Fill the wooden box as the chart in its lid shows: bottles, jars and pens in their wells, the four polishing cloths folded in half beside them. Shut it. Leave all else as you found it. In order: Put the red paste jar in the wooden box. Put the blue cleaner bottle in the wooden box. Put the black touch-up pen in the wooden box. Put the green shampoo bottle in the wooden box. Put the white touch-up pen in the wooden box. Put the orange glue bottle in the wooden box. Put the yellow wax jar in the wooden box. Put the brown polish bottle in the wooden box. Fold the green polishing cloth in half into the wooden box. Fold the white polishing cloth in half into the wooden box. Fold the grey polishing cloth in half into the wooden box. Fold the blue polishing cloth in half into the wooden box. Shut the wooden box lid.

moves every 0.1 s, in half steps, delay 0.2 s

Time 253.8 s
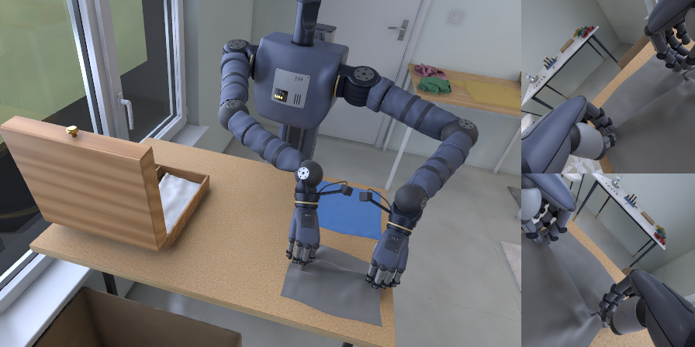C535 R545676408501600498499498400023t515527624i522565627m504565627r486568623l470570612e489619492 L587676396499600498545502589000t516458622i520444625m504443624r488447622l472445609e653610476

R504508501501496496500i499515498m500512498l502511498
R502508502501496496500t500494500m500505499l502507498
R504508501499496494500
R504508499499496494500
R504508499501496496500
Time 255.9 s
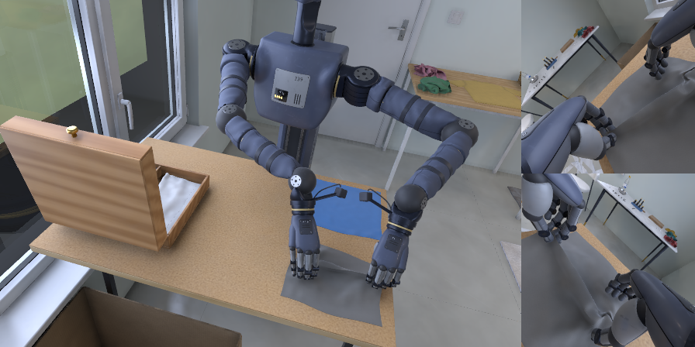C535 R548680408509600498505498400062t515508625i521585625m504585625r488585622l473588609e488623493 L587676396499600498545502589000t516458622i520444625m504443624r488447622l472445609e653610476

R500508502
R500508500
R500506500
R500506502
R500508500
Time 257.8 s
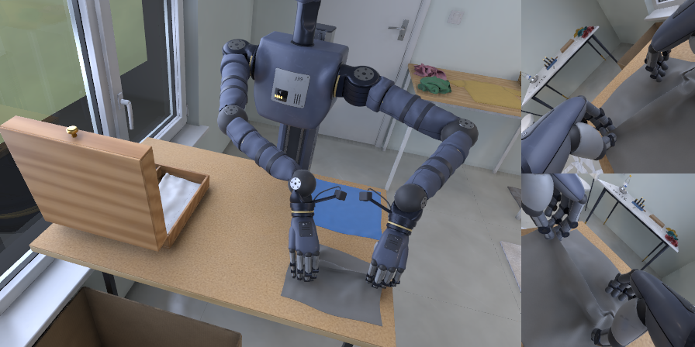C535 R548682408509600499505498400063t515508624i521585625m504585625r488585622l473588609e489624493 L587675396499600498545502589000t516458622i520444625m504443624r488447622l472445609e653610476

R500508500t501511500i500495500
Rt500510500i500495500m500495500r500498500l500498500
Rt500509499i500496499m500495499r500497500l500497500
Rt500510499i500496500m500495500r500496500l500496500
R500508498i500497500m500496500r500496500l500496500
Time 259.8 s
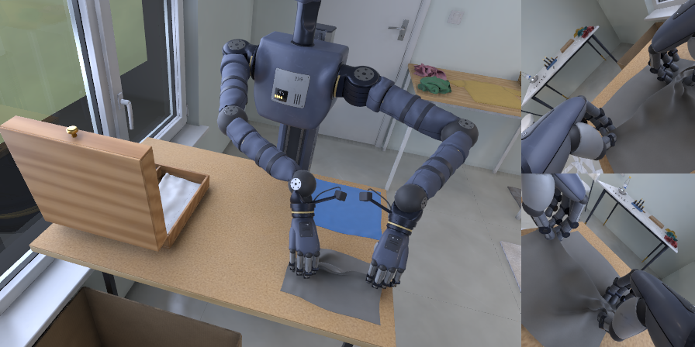C535 R548682408509600498505497400018t516534622i521564624m505569625r488564622l472566609e489624493 L587675396499600498545502589000t516458622i520444625m504443624r488447622l472445609e653610476

Rm500496500
R498508502502500500500m500496500l500498500
Rt500502499i500499500m500496500r500498500
Ri500499500m500496500
Rm500496500l500499500
Ri500499500
hold
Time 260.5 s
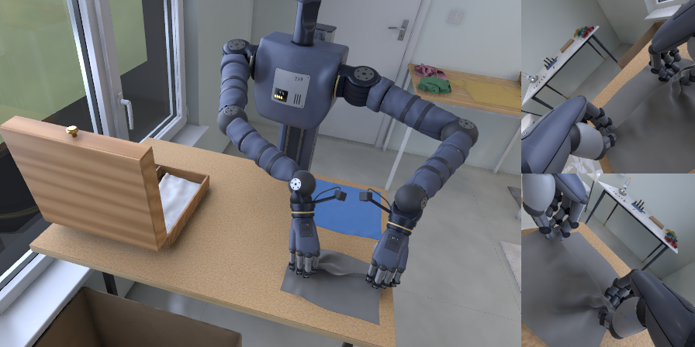C535 R548682408509600497506497400012t516537622i521561624m504566624r488561622l472563609e488624493 L587675396499600498545502589000t516458622i520444625m504443624r488447622l472445609e653610476

hold
R498502502t500502500i500498500m500496500
R498504502t500504499
R498506502t500505499i500497500m500496500r500499500l500499500
Rt500504499i500497499r500498500l500498500
Rt500503500m500496500
Rt500503500i500498500r500498500l501498500
Ri500498500
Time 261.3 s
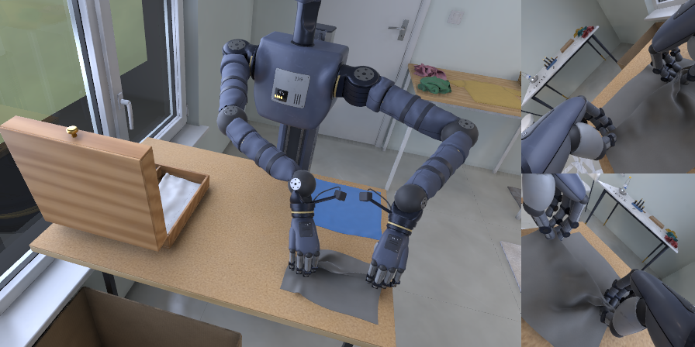C535 R548682408509600498506497400003t517542621i521558623m504562624r488559622l472561609e488624493 L587675396499600498545502589000t516458622i520444625m504443624r488447622l472445609e653610476

Rt500503499m500497500r500498500l500498500
Rt500504499i500496499m500496500r500498500l500498500
hold
Rl500499500
Ri500496499m500496500r500499500l500499500
Rt500505498l500499500
Rm500496499r500499500l500499500
Ri500495499r500499500l500499500
R498504502
R498498502 L500498500
R498490502t500506498r500499500l500499500 L500494500
R498482502500498502500m500497499 L498492502
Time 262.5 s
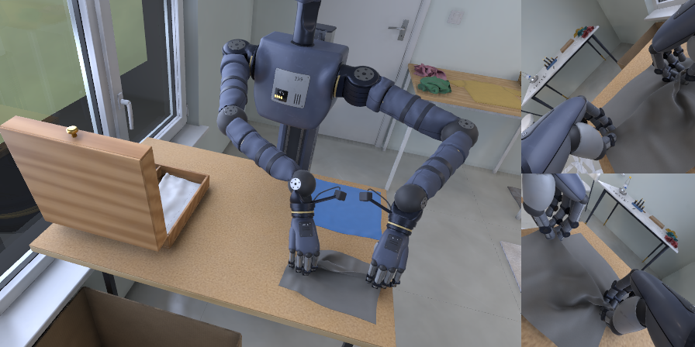C535 R548682408509600498506498400001t517542622i521557625m504559624r488555622l472557609e488624493 L587676396499600498545502589000t516458622i520444625m504443624r488447622l472445609e653610476

R496476503 L498492502
R496472503500498502500t500507498i499495498m500497500 L500490502
R496472503r500499500 L500486502
R499472504500500502500l500499500 L499484504
R499472504i500494498m500496499 L497480505
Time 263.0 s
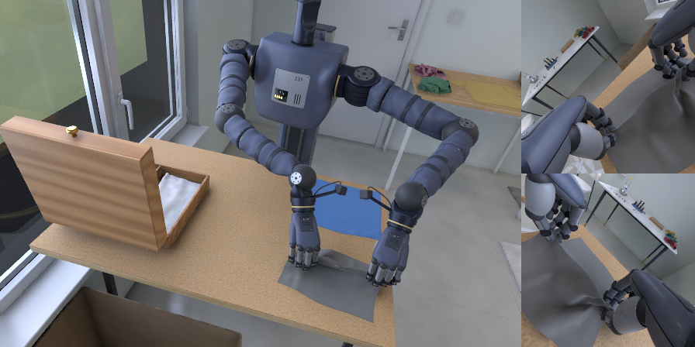C535 R547677409507600498507498400000t516542622i521557625m504558625r488554622l472556609e486621492 L587673397499600498545502589000t516458622i520444625m504443624r488447622l472445609e653609477

R497472505500500502500t500508497r500499500 L495478505500502500500
R495472505500502502500 L495478505
R495474507499502504500l500499500 L497478505
R495476505i499493498 L497478505500502500500
R497478505500500502500 L497482505
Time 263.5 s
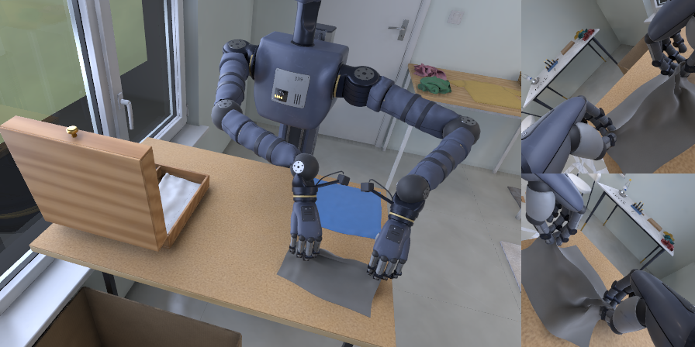C535 R547669410506600498506498400000t516542622i521557625m504557625r488553622l472555609e483618492 L587668398499600498546502589000t516458622i520444625m504443624r488447622l472445609e654608477

R499482504 L498486502
R500488502r500499500 L498490502
R498494500
Rm501496498
hold
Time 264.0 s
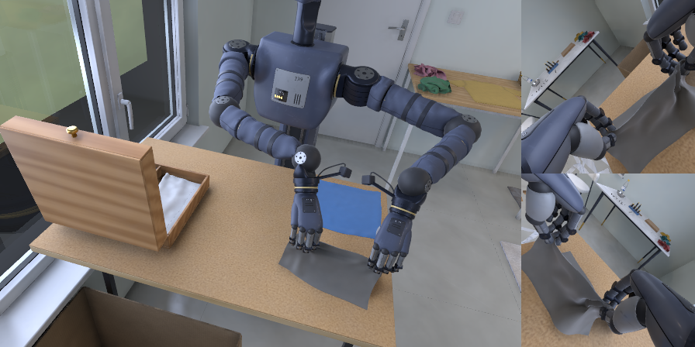C535 R546665411504600498506498400000t516542622i520557625m504557625r488552622l472554609e482616491 L586664399499600498547502588000t516458622i520444625m504443624r488447622l472445609e654607478

hold
hold
hold
hold
hold
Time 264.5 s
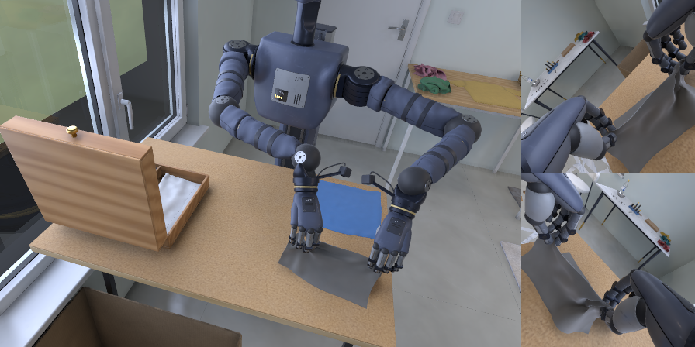C535 R546665411504600498506498400000t516542622i520557625m504556625r488552622l472554609e482616491 L586664399499600498547502588000t516458622i520444625m504443624r488447622l472445609e654607478

hold
R500494502500502500500 L498492500
R499486504500502502500e499482496 L498486502500502500500
R495474507500502502500e491480498 L497476505500504500500
R493466507500504502500e491480498 L495468505502504500500
R494462509500504502500 L491462506502506498500
R492460512503504504500 L489460508502506498500
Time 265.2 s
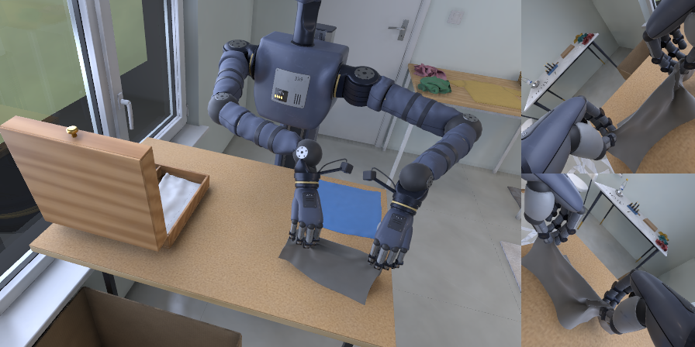C535 R545660412503600498504498400000t516542622i520557625m504556625r488552622l472554609e481612491 L585659399499600499548501587000t516458622i520444625m504443624r488447622l472445609e654606478

R489462515503504504500e485468499 L487460509502506500500
R487466517501504504500e483458497 L486466511502506500500
R484472522500506502500e476470501 L482470512500508500500
R480476524502508500500e476482501 L478474515500508500500
R479480527502508500500 L473480516500508498500
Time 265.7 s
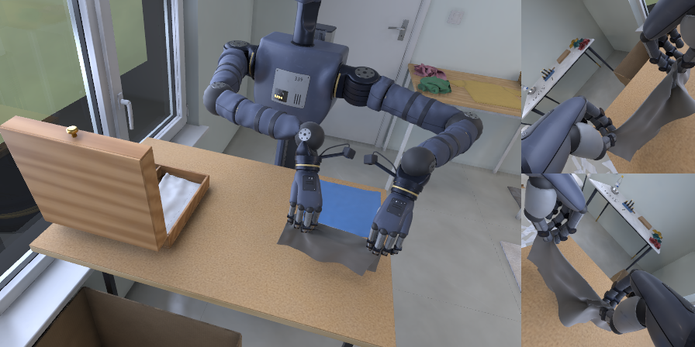C535 R542650417500600499499499400000t516542622i520557625m504556625r488552622l472554609e477604490 L581649402500600500554500584000t516458622i520444625m504443624r488447622l472445609e654605477

R476484531500508500500 L469484519500510498500
R476486533500508500500 L469486519500510500500
R474488534500508500500 L467488521500508500500
R474488534502508500500 L467488521500508498500
R474488534502510500500 L467486519498510498500
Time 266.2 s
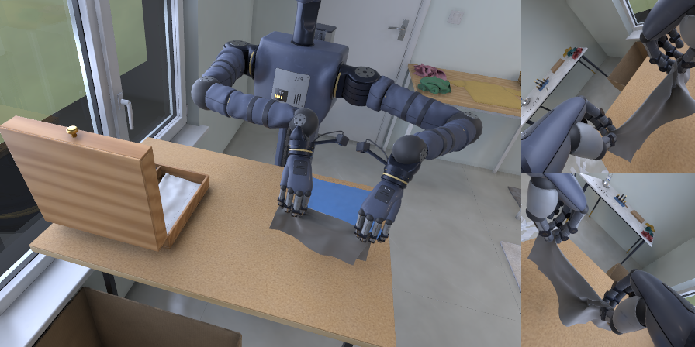C535 R536646425500600499492499400000t516542622i520557625m504556625r488552622l472554609e468602492 L574645407501600500561500580000t516458622i520444625m504443624r488447622l472445609e652604475

R474486534500510500500 L467486519498510500500
R474486534500508502500e471488508 L469488520500510500500
R477488535502508502500e473488508 L469488520500510500500
R476488533502508500500e476488511 L469486519500508500500
R477490529500508500500 L471488516500508500500e489492488
